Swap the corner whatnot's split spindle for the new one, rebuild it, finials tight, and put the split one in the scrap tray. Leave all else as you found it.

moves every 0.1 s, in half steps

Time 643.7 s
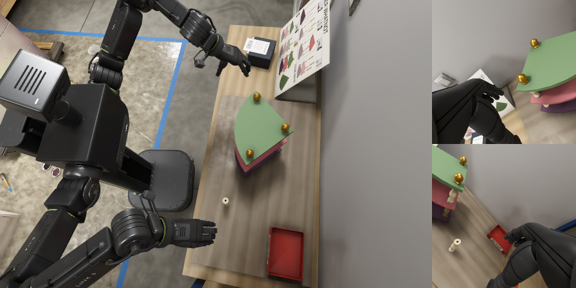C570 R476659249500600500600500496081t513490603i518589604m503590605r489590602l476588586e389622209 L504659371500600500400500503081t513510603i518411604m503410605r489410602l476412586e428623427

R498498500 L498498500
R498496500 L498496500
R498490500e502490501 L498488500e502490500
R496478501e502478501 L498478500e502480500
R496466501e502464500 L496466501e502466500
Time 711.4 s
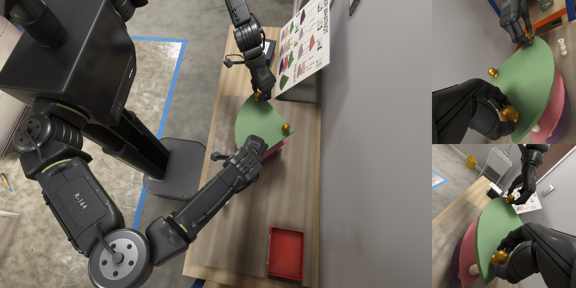C570 R516670303500600497536502593020t512524604i520556605m505557605r491536547l482535543e456605236 L526670356498600502435498576019t512477604i520445605m505446605r492467551l482467545e486600438

R501498502504362501500e557544563 L506496498497362497500
R501498502504382501500 L506496498496382495500
R501496502504424501500 L504496499498422494500r500499498l500499499
Rt500510498
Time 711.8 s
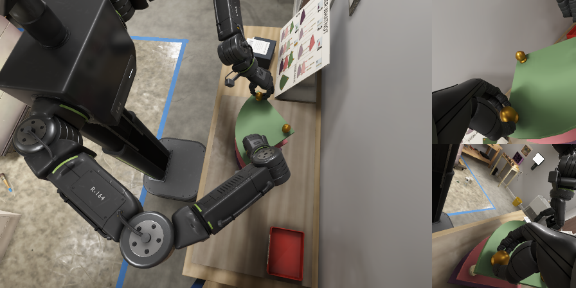C570 R516670303500600499472501596020t512524604i520555605m505557605r491536547l482535543e464611244 L527670355499600499402500522020t511478604i520445605m505446605r492466549l482467544e489604433

R498494501 L498496499
L496494499
R499492502499498498500 L498494501
L498494501
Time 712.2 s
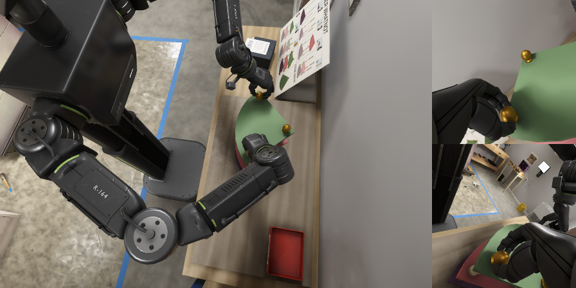C570 R516670303500600500467500595020t512524604i520555605m505557605r491536547l482535543e464611245 L527669355500600500401501517020t511478604i520445605m505446605r492466548l482466543e490604432

hold
hold
hold
R497480497500502500500 L496482501t503488497r500499499l500499499
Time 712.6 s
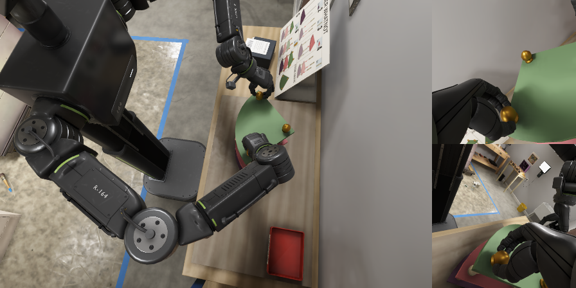C570 R516669304501600500467501594020t512524604i520555605m505557605r491536547l482535543e464611245 L527669355500600500401500517020t512478604i520445605m505446605r492466548l482466543e490604432

R496468487500508500500 L488468510
R492474448500532500500e465480458 L464468541500506500500
R485498409500562500500e429484424 L436484574500514500500
R481526383502588499500e404496411 L420514593500520500500e427510604
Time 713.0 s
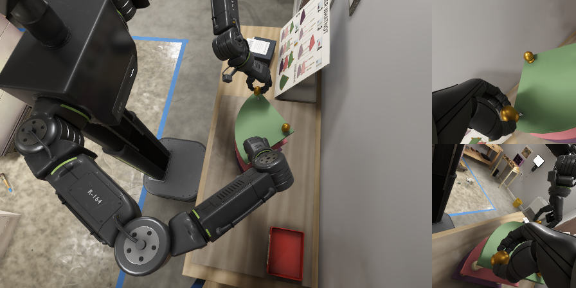C570 R516666297500600499480501598020t511524604i520555605m505557605r491536547l482535543e459608240 L524665360500600500402500519019t513477604i520444605m505446605r492465547l482465543e486602438

R480550383502602499500e399508416 L420546591500522500500e425526596
R487582410502608499500e417516440 L437588570501524502500e446540567
R495614445500608500500e449520467 L457626547501524502500e466556534
R502630479500600500500t502510497m501495498e483518490 L475640528501522502500e486562510
